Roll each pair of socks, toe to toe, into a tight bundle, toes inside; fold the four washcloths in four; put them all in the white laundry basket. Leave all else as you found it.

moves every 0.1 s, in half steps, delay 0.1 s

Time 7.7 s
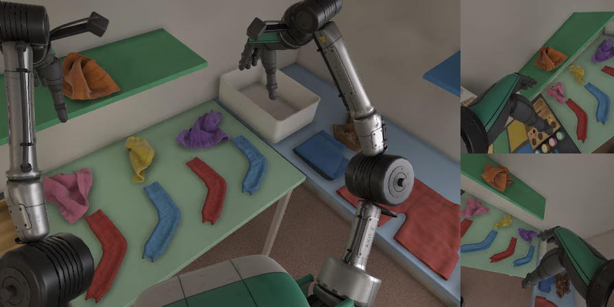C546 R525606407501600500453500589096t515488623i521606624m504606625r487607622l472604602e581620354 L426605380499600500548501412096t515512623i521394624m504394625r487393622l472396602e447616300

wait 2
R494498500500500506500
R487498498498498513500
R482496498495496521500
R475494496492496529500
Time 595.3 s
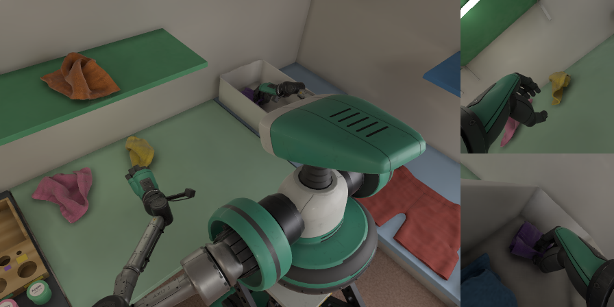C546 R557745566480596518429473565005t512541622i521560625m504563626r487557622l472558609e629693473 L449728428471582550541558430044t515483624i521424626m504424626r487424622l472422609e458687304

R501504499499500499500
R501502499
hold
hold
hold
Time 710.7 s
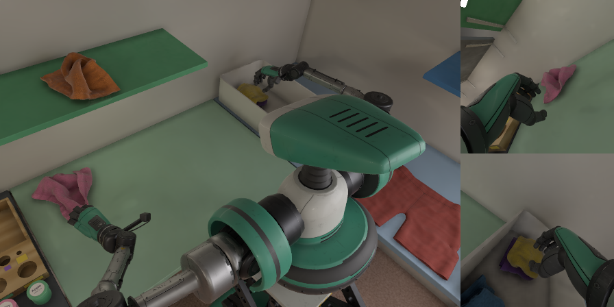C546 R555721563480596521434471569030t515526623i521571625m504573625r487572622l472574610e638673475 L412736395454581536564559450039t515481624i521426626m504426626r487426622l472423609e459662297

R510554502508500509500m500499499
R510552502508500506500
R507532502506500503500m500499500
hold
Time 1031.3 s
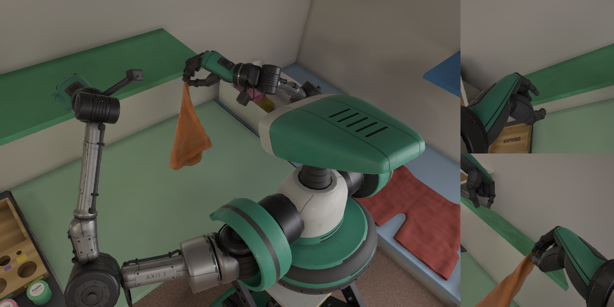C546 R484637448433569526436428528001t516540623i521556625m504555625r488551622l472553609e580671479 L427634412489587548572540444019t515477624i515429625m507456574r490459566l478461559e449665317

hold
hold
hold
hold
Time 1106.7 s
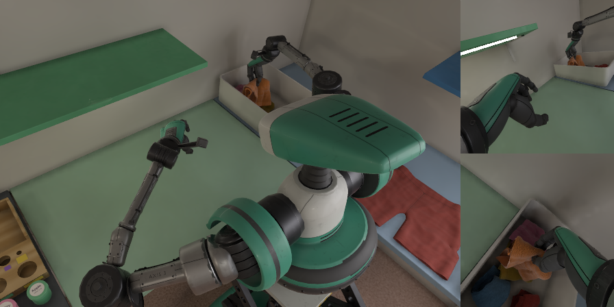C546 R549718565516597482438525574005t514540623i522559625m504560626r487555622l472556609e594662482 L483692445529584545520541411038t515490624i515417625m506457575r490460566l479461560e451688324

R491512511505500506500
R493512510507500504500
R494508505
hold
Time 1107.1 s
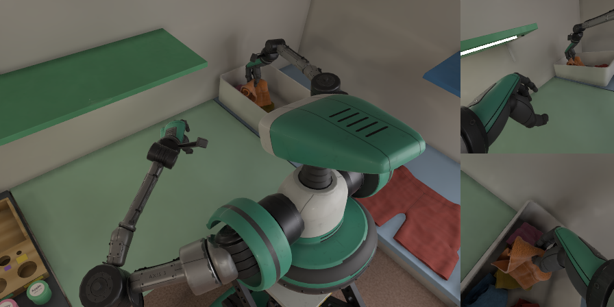C546 R547720568513598486437519575005t514540623i522559625m504561626r487555622l472556609e594664482 L483692445529584545520541411038t515490624i515417625m506457575r490460566l479461560e451688324

R500498500
hold
R499498501
R497500503501500501500t503513496i499491497m500494498l500501500
R496500504503500503500t502501500i499497499m500498499r500504500l500505500
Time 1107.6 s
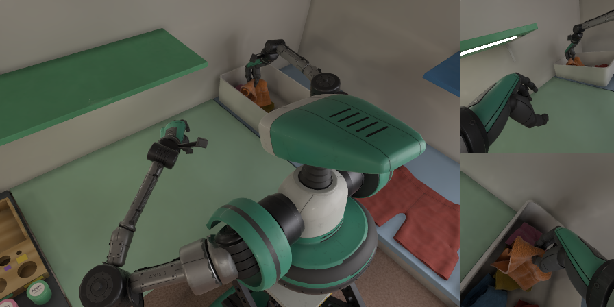C546 R547720568513598486437519575005t514540623i522559625m504561626r487555622l472556609e593664482 L483692445529584545520541411038t515490624i515417625m506457575r490460566l479461560e451688324

R497500508503500503500t501493501i499501500m500501499r500507500l500507500
R496500507503500503500m500500499
R496502507503500503500t501489500i500505499m500505499r500508500l500508500
R494500508504500504500t501494500i500503499m500502500r500502500l500503500
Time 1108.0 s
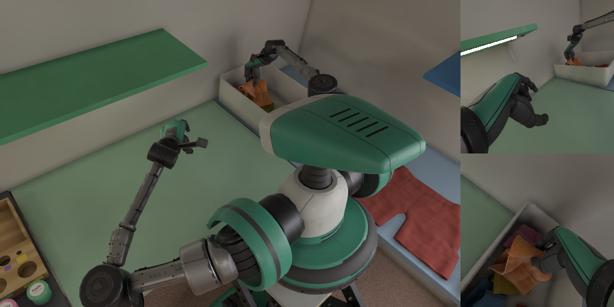C546 R546721569511599487436516575012t514534624i521561626m504561625r487561622l472562609e592665482 L483692445529584545520541411038t515490624i515417625m506457575r490460566l479461560e451688324

R494500505504500504500t501491500i500507500m500506500r501506500l500507500
R496498504504500504500t500498500i500503500m500503500r501503500l501503500
R497498506507500504500t500495500i500506500m500506500r500507500l501507500
R497498506507500504500t500498500i500503500m500503500r500504500l500503500
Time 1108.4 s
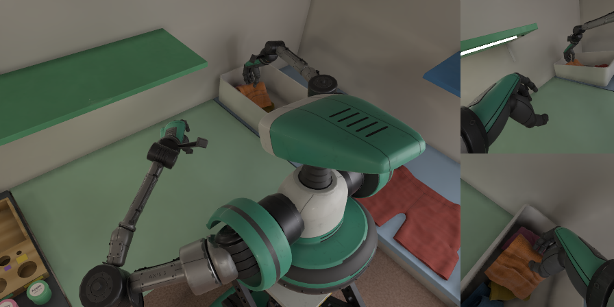C546 R545721571508599490436513576026t515525624i521567625m504567625r488567622l472569609e592666482 L483692445529584545520541411038t515490624i515417625m506457575r490460566l479461560e451688324

R498498504505500506500t500495500i500506500m500506500r500506499l500506500
R496498504505500506500t500498500i500503500m500503500r500503499l500503500
R496498504504500504500t500494500i500506500m500506500r500506500l500506500
R496496504506500503500t500497500i500502500m500503500r500503500l500503500
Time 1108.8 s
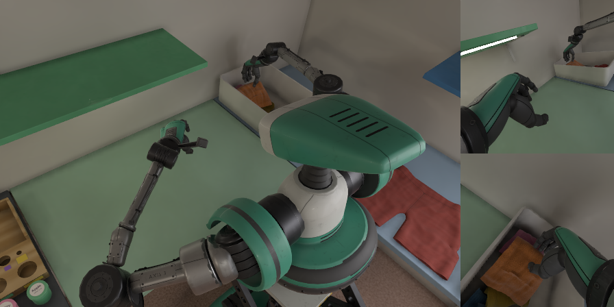C546 R544721572504600495435506576036t515522624i521572625m504572625r488573621l473575609e596665483 L483692445529584545520541411038t515490624i515417625m506457575r490460566l479461560e451688324

R499488501507500504500t500495500i500504500m500504500r500504500l500504500e525484501
R501476499507500507500
R504470496507500507500t500497500i500503500m500503500r500503500l500503500
R504468496507500504500
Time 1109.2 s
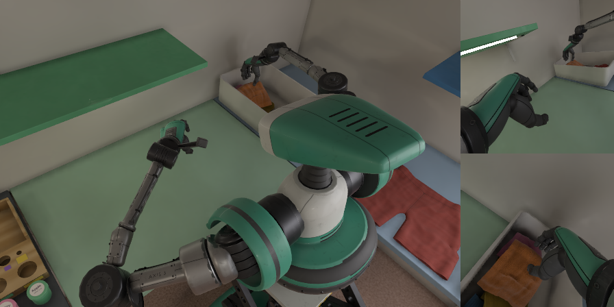C546 R543718573500600499435501576045t515517624i521577625m504577625r488577621l472579609e601663483 L483692445529584545520541411038t515490624i515417625m506457575r490460566l479461560e451688324

R504470496506500503500
R504474496504500504500
R504476493504500504500
R504476493
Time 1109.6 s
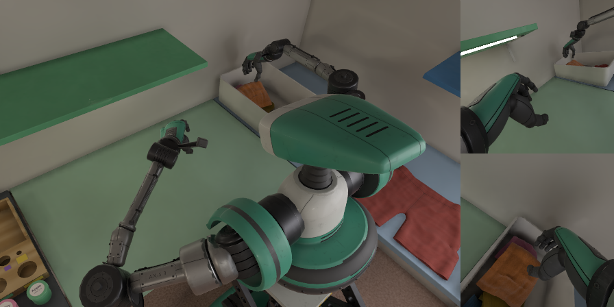C546 R544712572497600504435495576048t515516624i521578625m504579625r488579621l472581609e608659483 L483692445529584545520541411038t515490624i515417625m506457575r490460566l479461560e451688324

R504484496501500501500
hold
hold
hold
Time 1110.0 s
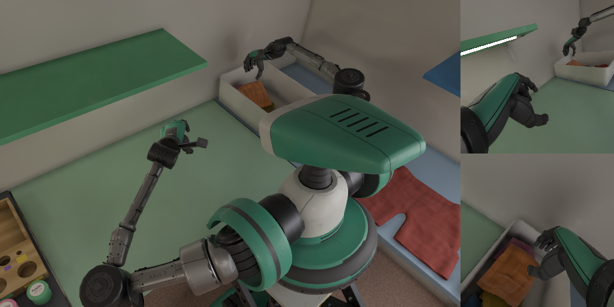C546 R544709571495600505435493576048t515516624i521578625m504579625r488579621l472581609e611658482 L483692445529584545520541411038t515490624i515417625m506457575r490460566l479461560e451688324

R510494485508502506500t500499500i500501500
R519488471518502513500t500498500m500501500r500501500l500501500
R527486464522500518500
R525486463521500519500i500501500m500502500r500502500l500502500e589502472
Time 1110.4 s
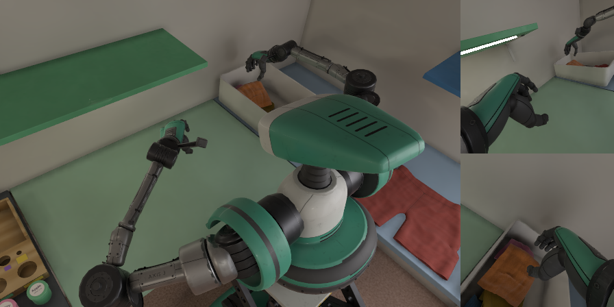C546 R547707568489598514437482575049t515514624i521579625m504579625r488579621l472581609e620657481 L483692445529584545520541411038t515490624i515417625m506457575r490460566l479461560e451688324

R523488463521500519500i500501500e580504469
R521492464522500518500t500499500i500502500
R521492467521500516500r500501500
R522498465519500518500t500498500m500501500r500501500l500501500
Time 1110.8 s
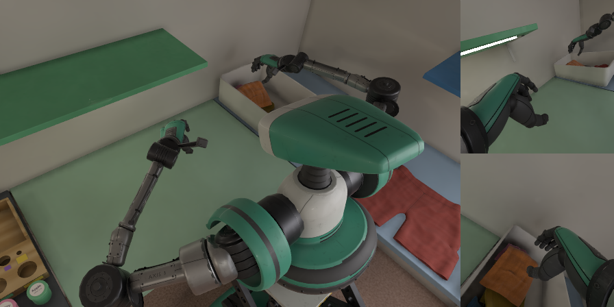C546 R551705561476592530440462571052t515514624i521580625m504581625r488581621l472583609e638659474 L483692445529584545520541411038t515490624i515417625m506457575r490460566l479461560e451689324

R521498467519500518500
R522500468519500518500i500501500m500501500r500501500l500501500
R521502470519500515500r500501500
R522502471519500515500t500499500i500502500m500501500r500502500l500501500
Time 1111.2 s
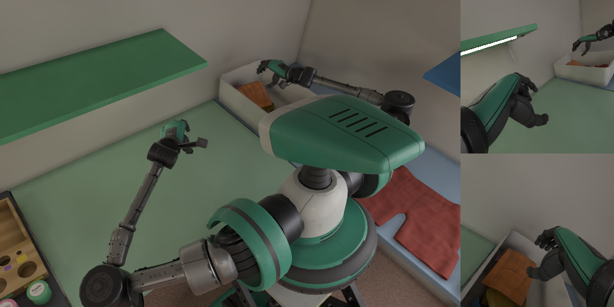C546 R555704554464583542447445564054t515512624i521581625m504582625r487582621l472584609e650665467 L483692445529584545520541411038t515490624i515417625m506457575r490460566l479461560e451689324

R521500472519500515500r500501500
R519500471518500516500i500501500
R519500471518500516500t500499500m500501500r500501500l500501500
R519500471521500516500
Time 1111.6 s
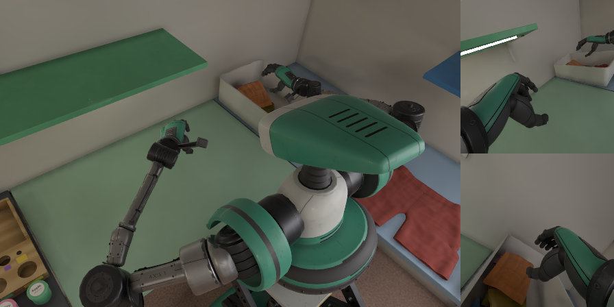C546 R560704548456572553454431555056t515511624i521583625m504582625r487583621l472585609e657669460 L483692445529584545520541411038t515490624i515417625m506457575r490460566l479461560e451689324

R513500479515500513500
hold
hold
hold
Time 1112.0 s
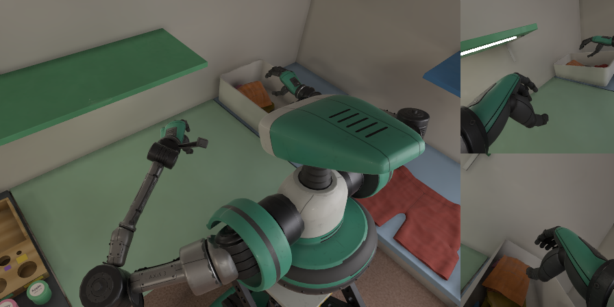C546 R562704545451564559459423549057t515511624i521583625m504583625r487584621l472586609e661672456 L483692445529584545520541411038t515490624i515417625m506457575r490460566l479461560e451689324

R498484480493496493500i500501500 L497498497t500501500i500499500
R494468459488492487500t500498500i500502500m500502500r500501500l501501500e515478481 L497496494t500502500i500498500e502498496
R492462450486490485500t500493500i500507500m500507500r500507500l501506499e515462481 L497494491t500507500i500494500e500492492
R489464450485490487500t500499500i500500501m500501500r500501500l500503500e510456485 L495496491t500501500i500499500e502492496
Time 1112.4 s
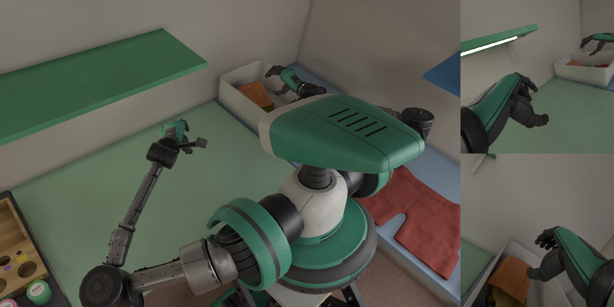C546 R561700540453570553453429552059t515510624i521584625m504584625r487584621l472587609e663670453 L483691444529584545520541411040t515491624i515415625m506457575r490460566l479461560e451689323

R488464451485490487500t500496500i500504500m500504500r500504500l500503499 L495498494t500505500i500495500e500494492
R485466451484488485500t501499500i499500500m501500500r500500501l500499500 L496498496t500501500i500499500
R481470450486490485500t500493500i500507500m500507500r500507500l500505498 L497496494t500507500i500493500
R475476447490492490500t500498500i500501500m500501500r500501500l500502499 L496496493t500502500i500499500
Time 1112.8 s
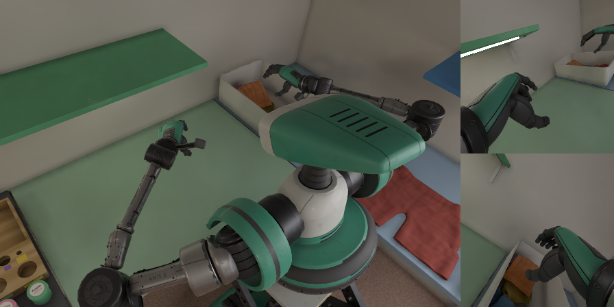C546 R559693529457580542442440555067t515506624i521588625m504588625r487589622l473588610e665661451 L482691443529584545520541411046t515495624i515411625m506457575r490460566l479461560e451687321

R474480448492496491500t500495500i500505500m500505500r500505500l499507498 L496496493t500506500i500494500
R472484449492496491500t500498500i500502500m500501500r500501500l499503499 L496496496t500502500i500498500
R469488449492496491500t500494500i500507500m500507500r500506500l499507497 L497496497t500507500i500493500
R469488449492496491500t500496500i500503500m500501500r500501500l500503499 L497496497t500502500i500497500
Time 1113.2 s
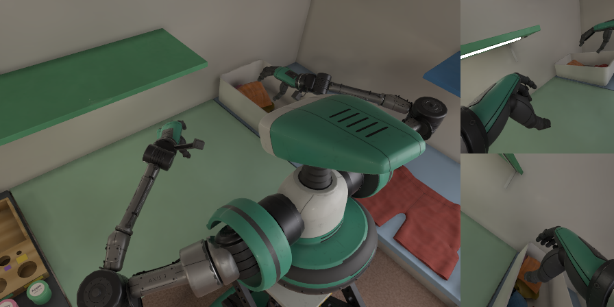C546 R553689517462585535436448557076t515501624i521593626m504592625r487593622l472592608e664658451 L481690441529584545520541411054t515501625i515405625m506457575r490460566l479461560e451686320

R469486449492496494500t500495500i500505500m500506500r500506500l500506497 L497496494t500506500i500494500
R469486449493496493500t500496500i500504500m500502500r500502500l500504498 L497498494t500503500i500499500
R469486449492496491500t500495500i500506500m500507500r500507500l499507497 L497498494t500506499i500495499
R471488451492496491500t500494499i500505499m500507500r500507500l499506497 L496498496
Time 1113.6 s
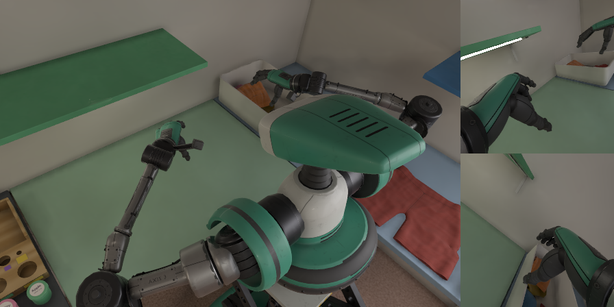C546 R547687506466589530432455558089t515494624i521600626m504597625r487598622l473595607e662660454 L481690440529584545520541411064t515507625i515400625m506457575r490460566l479461560e451685319

R480492464495496494500l499507497 L497498497
R491496484l500505498
hold
hold
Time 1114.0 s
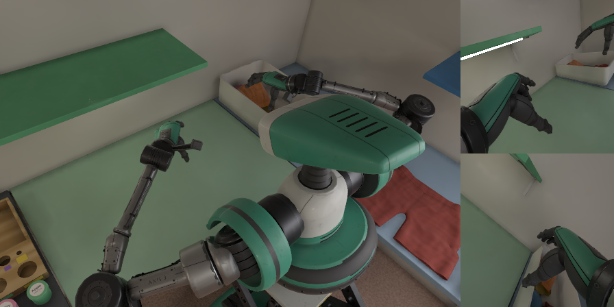C546 R543686500469591526429460558096t514489623i521604625m504604625r487605622l472602604e659662458 L480689440529584545520541411068t515510624i515396624m506457575r490460566l479461560e451685318

hold
hold
hold
hold
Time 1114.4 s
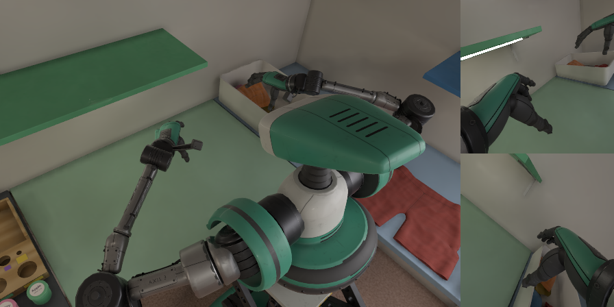C546 R543686500469591526429459558096t514489623i521604625m504604625r487605622l472603603e659662458 L480689440529584545520541411069t515510624i515396624m506457575r490460566l479461560e451685318

hold
hold
hold
hold
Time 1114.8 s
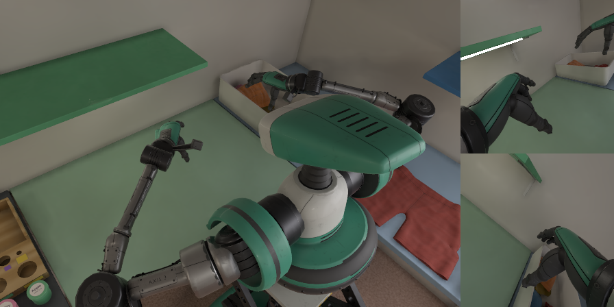C546 R543686500469591526429459558096t514489623i521604625m504604625r487605622l472603603e659662458 L480689440529584545520541411069t515510624i515396624m506457575r490460566l479461560e451685318

done
